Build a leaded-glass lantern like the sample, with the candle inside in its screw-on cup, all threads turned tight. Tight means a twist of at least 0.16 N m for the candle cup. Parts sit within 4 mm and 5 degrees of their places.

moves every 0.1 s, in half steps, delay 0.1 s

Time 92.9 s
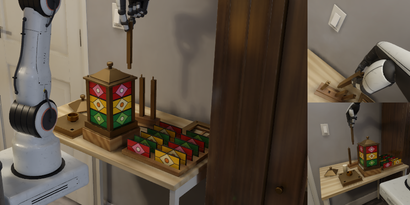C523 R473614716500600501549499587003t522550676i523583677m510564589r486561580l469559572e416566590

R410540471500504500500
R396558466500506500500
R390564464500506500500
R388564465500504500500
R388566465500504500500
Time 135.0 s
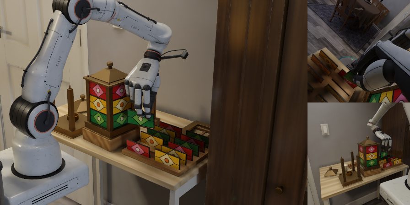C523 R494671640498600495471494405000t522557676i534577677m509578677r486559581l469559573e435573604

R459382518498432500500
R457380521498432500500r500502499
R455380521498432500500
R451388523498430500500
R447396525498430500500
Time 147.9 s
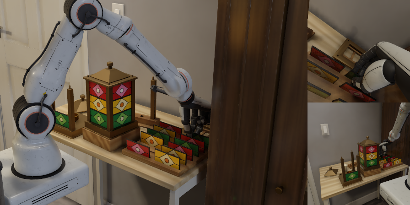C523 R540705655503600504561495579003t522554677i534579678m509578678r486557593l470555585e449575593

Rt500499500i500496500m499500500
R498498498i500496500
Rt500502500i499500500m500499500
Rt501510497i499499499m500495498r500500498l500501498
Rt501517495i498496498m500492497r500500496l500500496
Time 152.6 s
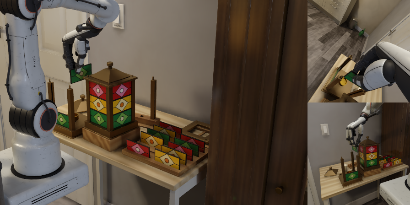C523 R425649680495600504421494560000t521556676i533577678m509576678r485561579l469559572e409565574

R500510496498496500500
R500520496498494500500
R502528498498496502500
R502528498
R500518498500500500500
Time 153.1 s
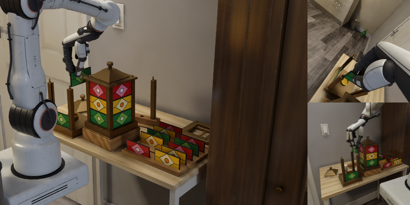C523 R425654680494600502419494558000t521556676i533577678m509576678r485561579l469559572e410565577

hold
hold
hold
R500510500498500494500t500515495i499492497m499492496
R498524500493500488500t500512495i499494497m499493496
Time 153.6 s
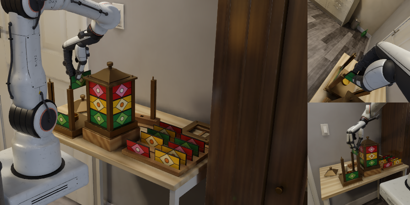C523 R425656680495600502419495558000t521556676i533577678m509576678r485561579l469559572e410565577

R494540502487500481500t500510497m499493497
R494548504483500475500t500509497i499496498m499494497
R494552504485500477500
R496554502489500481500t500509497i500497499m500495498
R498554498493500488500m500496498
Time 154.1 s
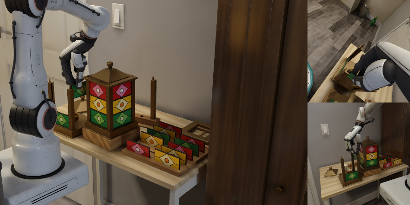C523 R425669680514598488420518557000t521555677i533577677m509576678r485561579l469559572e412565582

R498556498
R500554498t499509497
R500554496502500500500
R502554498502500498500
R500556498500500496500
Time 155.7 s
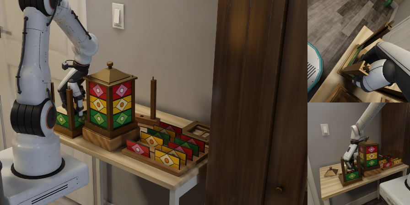C523 R425698681527594478424535555002t521554677i533577677m509576678r485561579l469559572e415568598

R500496494t500499500
R500480494t500499500i500502500m500502500
R500456496t500498500i500503500m500503500
R498418496t500495500i500506500m500508500r500499502l500499502
R498390496t501488499i500512500m500512500l500500504
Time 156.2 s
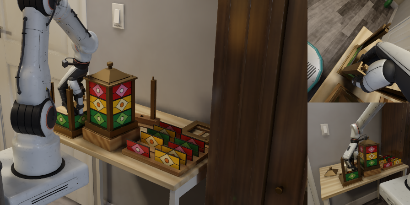C523 R425692681528594478424535555008t521551677i533580677m509580678r485561579l469559572e414567593

R502370498t501485499i500516500m500516500r500497508l501497507
R502364498t500483500i500519501m500517500r500498505l501499504
R502378498t500487500i500514501m500514500r501496506l501498507
R502400500r501498505l501499505
R504436506498496502500r500498504l501498504
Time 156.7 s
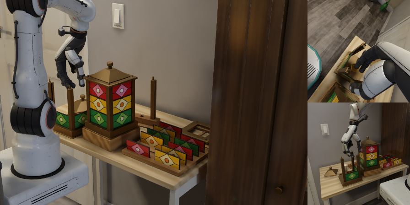C523 R424659681529594480424535555052t521530677i533603678m509603678r486556588l469557581e411565581

R507466514500492504500r500500503l501500502
R514486531502480508500r500501502l501500501
R519496551505468514500r500501502
R526510571507458520500
R531520582507450524500r499501502
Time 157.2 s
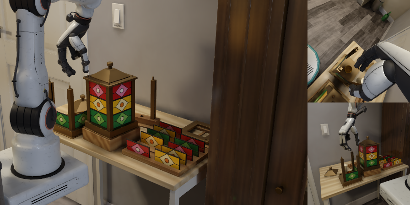C523 R427653690524596488413527541055t521528676i533604678m509604678r486556592l470556584e416567594

R531540582505450524500
R529562576505454522500
R528574570503460520500
R524580563501462518500
R521586553501468514500
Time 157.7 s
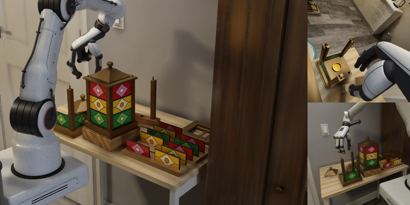C523 R434668712505600498400505500055t521528676i533604678m509604678r486557594l470556584e429583626

R514592533503480510500
R507590514502492504500
R500566500502498500500
R500544498
R500518498
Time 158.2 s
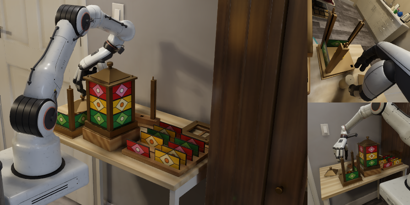C523 R435690719499600499401499487055t521528676i533604678m509604678r486557594l470556584e434593637

hold
hold
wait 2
R500498496
hold
hold
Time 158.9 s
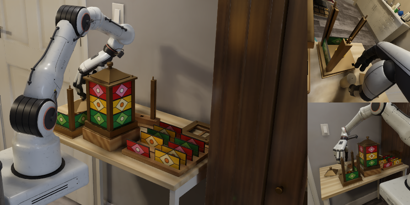C523 R435691719500600499401499487055t521528676i533604678m509604678r486557594l470556584e433593637

hold
R500510496
R502526496
R502540496
R500544496
R500538496
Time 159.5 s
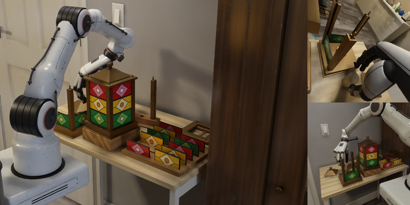C523 R436698718499600499401499487055t521528676i533604678m509604678r486557594l470556584e434595639

R500530496
R500514498
hold
hold
hold
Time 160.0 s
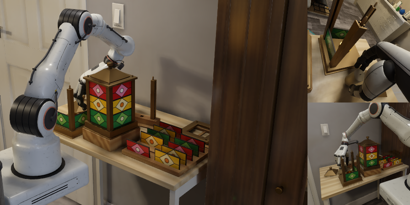C523 R435703718499600499401499487055t521528676i533604678m509604678r486557594l470556584e435597640

Rt500502500i500496500m500497500
Rt500505500i500494500m500495500
Ri500494500
Rt500504500i500494500m500495500
Rt500503500i500494500m500495500
Rt500503500i500494500m500495500
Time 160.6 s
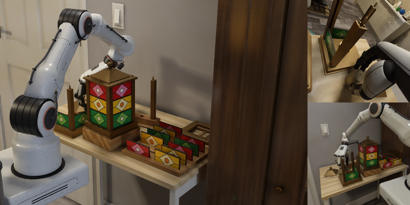C523 R435703718499600499401499487043t522533676i533596678m509598678r486557594l470556584e435597640

Rt500504500i500494500m500495500
Rt500504500i500494499m500495500
Rt500504500i500497499m500495500
Rt499500500m499500500
Rt500507498i499496499m500498499r500500498l500500499
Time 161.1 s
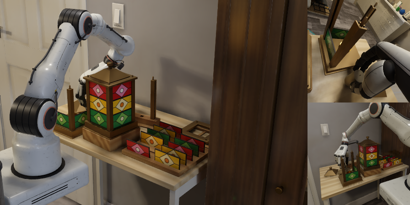C523 R435703718499600499401499487034t522536677i534590678m509592678r486557594l470556584e435597640

Rt501515496i499492498m500495497r500500496l500500496
R500496498t502520496i499490498m500492497r500500496l501500496
R500484498t502518496r500500496l501501496
R500466496t502518496i498490497m499491497r500500496l501501496
R500438496r500501496
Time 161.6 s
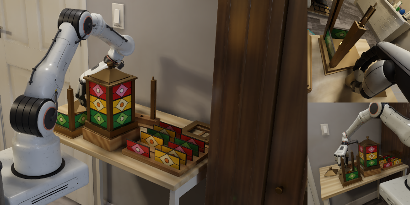C523 R436702718500600499401499487031t521538676i534590678m509592678r486557589l470556580e434595639

R500412498r500501496l500501497
R500388498m500492497r500501496l500501497
R496374494500502500500
R485374479498510500500r500501496l500501497
R472392460498520500500
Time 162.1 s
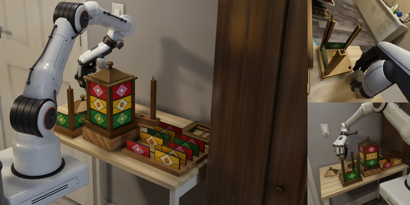C523 R435674718500600500401500489031t521538676i533589678m509591677r486558583l469558575e431586630

R457426442498530500500
R446454429498536500500r499502498l500501499
R444480425498536502500
R448500427500536502500
R459534442500528502500
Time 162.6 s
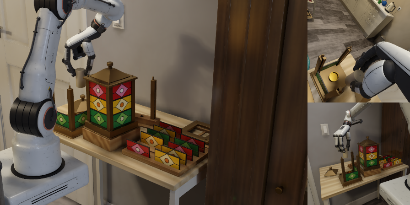C523 R422661701500600499402500518031t521538676i533589678m509591677r486560580l469560572e420570604

R474570463500518500500
R489592483
R496598492500502502500
R500578496
R502552498
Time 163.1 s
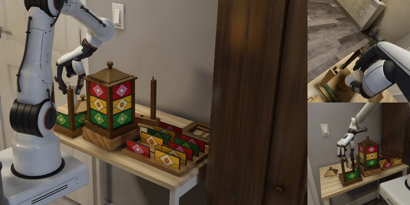C523 R417682694499600498405500531031t521538676i533589678m509591677r485560580l469560572e420570604

R502524498
hold
R500498498
hold
hold
R500500498500500498500
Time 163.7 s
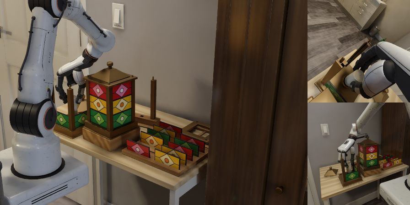C523 R417687694499600499405500530031t521538676i533589678m509591677r485560580l469560572e421571606

R500506496498500498500
R500514496496500498500
R500516498
R500516498
R500514498
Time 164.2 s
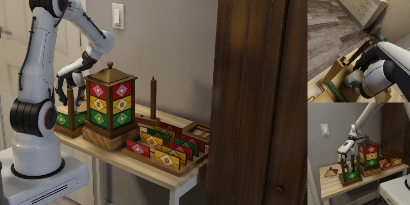C523 R417690694500600497405501530031t521538676i533589678m509591677r485560580l469560572e421572608

R502508498
hold
hold
R500498496t502517496r500502499
Rt501508498i499495499m500496499r500501500
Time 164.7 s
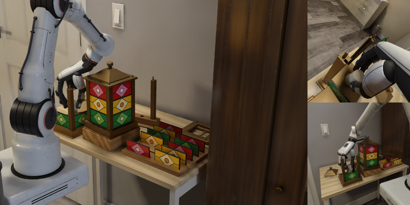C523 R417692694500600497405501530031t521538676i533589678m509591677r486560579l469560572e421572609

Rt500499500i500501500m500501500r500499500
Rr500499500
R500496498t500499500i500502500m500502500
R500484498t500499500i500502500m500502500
R500466498t500497500i500503500m500503500
R502442498t500491500i500511500m500509500r500499502l500500503
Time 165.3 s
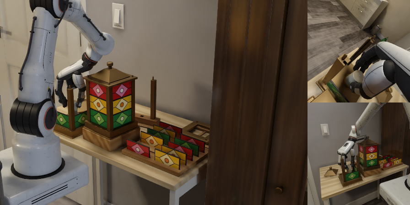C523 R417689694500600497405501530038t521535677i534593678m509595678r486560580l469560572e421571607

R502424498i500512500m500510500r500498509l501497507
R506408498t500495500r500499507l502495506
R510402497t500499500r500499505l501497506
R514406499t500501500r500500503l500500504
R516420499r500500503l500501504
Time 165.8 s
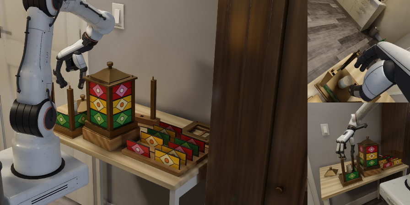C523 R419666694501600498405501530056t521528677i534605678m509605678r486558588l469556581e418568599

R514442499r500500503l501500503
R508464498r500500503
R504484498r500500503l501499501
R502494498
Rr500499502
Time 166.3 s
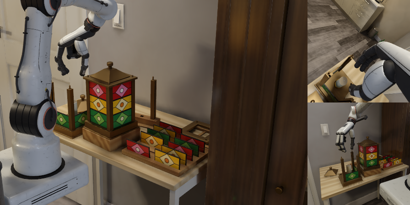C523 R421657694500600497405501530055t521528677i534605678m509605678r486558593l470555584e418568597

hold
hold
Rt500495501i499506501m500494497
Rt500482503i496521503m499476482
Rt500469501i494532501m499459454
Rt501467499i491534497m500467441
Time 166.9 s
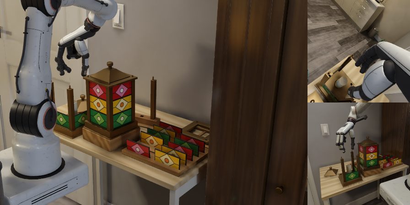C523 R421657694500600497405501530070t521511679i530626681m507578656r486557594l470555584e418568597

Rt501473496i492523495m501484451
Rt500485497m501496479
Rm501499491
Rm500500496
Rt500503501i499497501m500501496
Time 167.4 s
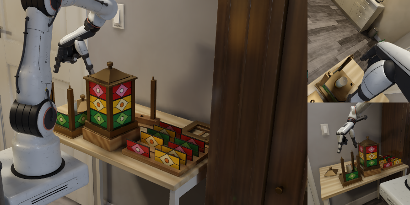C523 R421657694500600497405501530098t521484675i522647677m509561607r486557594l470555584e418568597

R502490498t500508501i499491501
R502478498t500511501i499488501
R504462498500502500500t500512501i500490500
R506452500500504500500t500512500i500495498
R514450501500508500500t500511500i500494499
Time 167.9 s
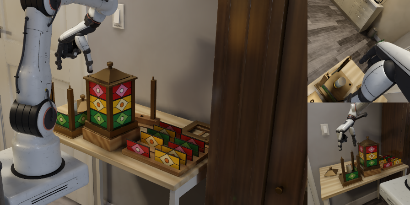C523 R421650695500600497405501532076t522499677i521632678m509562606r486557594l470555584e418567596

R524454507500514500500t500511500i500489500
R537464510500520500500t500511500i500488500
R549478513500526500500t500511500i500488500
R561490518502532500500t500510500i500489500
R569496522502538500500t500509500i500488500
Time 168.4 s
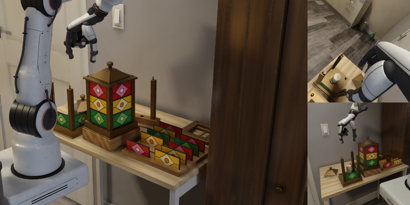C523 R432642699499600497414501551051t522517677i521615678m509562606r486557594l470555584e419567595

R576498524502542500500t500509500i500488500
R582498523502546500500t500509500i500488500
R583502521502546498500t500509500i500487500
R583504521504548498500t500510500i500494500
R581504515504548498500t500511500i500494500
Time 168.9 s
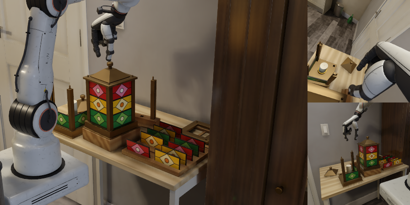C523 R452642705498600497439501579030t522529677i522598678m509562606r486557594l470555584e422568596

R579504511504548498500t500504499i500494499m500500499r500501499
R576508506504548496500t500501500i500497500m500501500r500501500
R574512502502548496500t500501500i500498500
R572514496502548496500t500508499i500493499m500500498r500500498l500501499
R570516492504548496500t500502500i499500500m500500501r500499500l500500501
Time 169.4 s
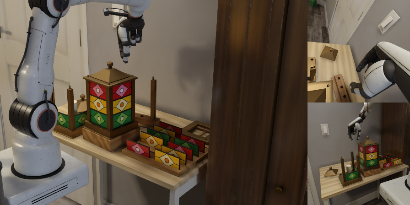C523 R475645708497600499485501599018t522538677i522593678m509562605r486557593l470555584e424568595

R567516488504548496500t500501500m500500501l500500501
R567518486502548496500r500500501
R561518484502546496500t500499500i500502500
R555518485502542496500
R547514487502536496500m499500500
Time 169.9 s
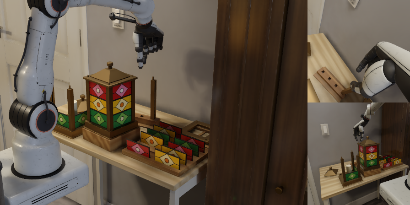C523 R492650705498600501528500596019t521538676i522594678m509562606r486557594l470555585e424568593

R539512490500530496500
R532510492500522496500
R524510493500516496500
R514512493500512498500i501500500
R506516496500506498500
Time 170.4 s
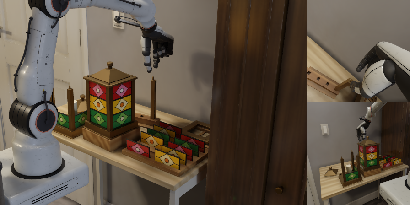C523 R501654704499600501547499588019t521538676i522594678m508562606r486557594l470555585e425568594

R502514498
R500510498
hold
hold
hold
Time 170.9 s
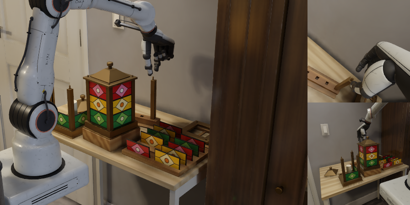C523 R501656704500600501547499588019t521538676i523594678m508562606r486557594l470555585e425568594

R498510496500502500500
R498524496
R498538498
R498544498m499500500
R498546498500502500500
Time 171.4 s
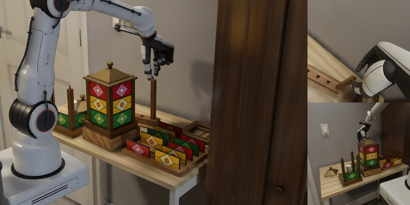C523 R501664703500600501548499588019t521538676i523594678m508562606r486557594l470555585e426568595

R500544498
R500538498
R500526496m499499500
R500512498i500501500
R500502498
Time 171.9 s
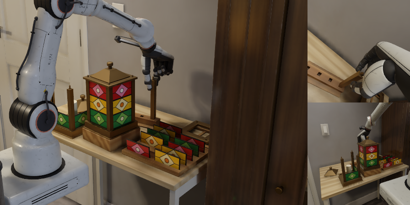C523 R501673703500600501549499587018t521538676i523594678m507562606r486557594l470555585e428569598

Ri501501500m499500499
hold
Rt500502500i500499500
Rt500508500i500493500
Rt500511500i501490500
Rt500511500i501490500m499500500
